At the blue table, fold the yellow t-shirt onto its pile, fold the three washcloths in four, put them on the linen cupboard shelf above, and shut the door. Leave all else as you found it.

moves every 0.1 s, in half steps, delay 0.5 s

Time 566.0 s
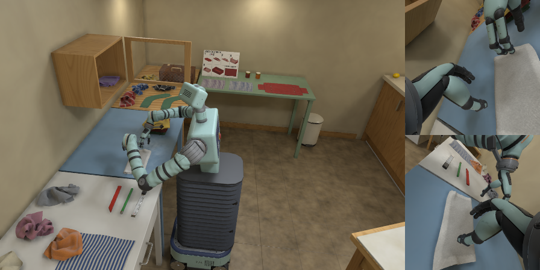C532 R415779655497600494448493415054t513506605i518572605m503573606e472754733 L391778631493599509550512414054t513494604i518428605m503428605e437766547

R500522482500478500500 L505526521498528500500
R500522482502480500500 L505528521498526500500
R500520482502482500500 L504526517498524500500
R500516484502484500500 L504524515498520500500
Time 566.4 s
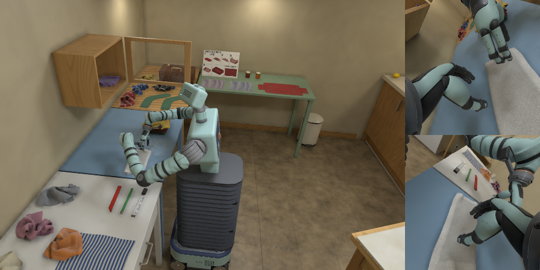C532 R415782653498600495463495407054t513506605i518572605m503573606e470756730 L392780636498600507530508405054t513494604i518428605m503428605e434763551

R500512488502488500500 L504518513498516500500
R501508490500492500500 L505512509498512500500
R501504492500494500500 L503508504498508502500
R503502496 L502504502500504502500
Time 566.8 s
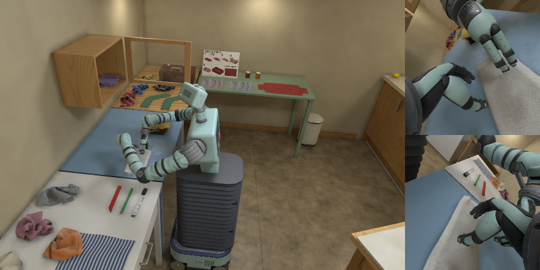C532 R415788649499600496479496402054t513506605i518572605m503573606e467758726 L392786641499600505510505401054t513494604i518428605m503428605e433762557

R502500498500498500500
hold
hold
hold
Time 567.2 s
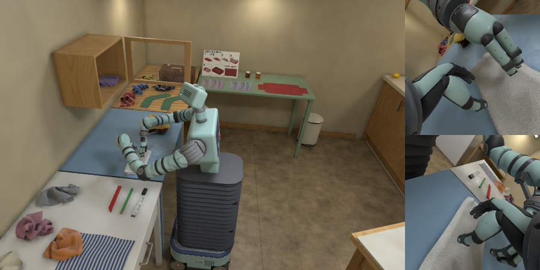C532 R415791646500600496487496401054t513506605i518572605m503573606e465760723 L393791644500600504498504400054t513494604i518428605m503428605e433762562

hold
R501496496 L503496496
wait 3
R502500498 L502500498
R502504498 L502504498500502500500
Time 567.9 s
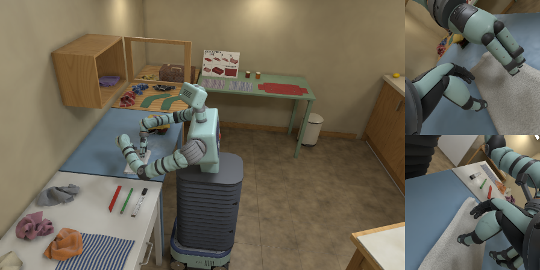C532 R415792646500600496489496401054t513506605i518572605m503573606e465760723 L393791644500600504497504400054t513494604i518428605m503428605e433762563

R500510498500498500500 L502508500
R501512496 L502512500
R501514496502498500500 L502514502500502500500
R501514496502496500500 L504514503
R501514496 L504514503500502500500
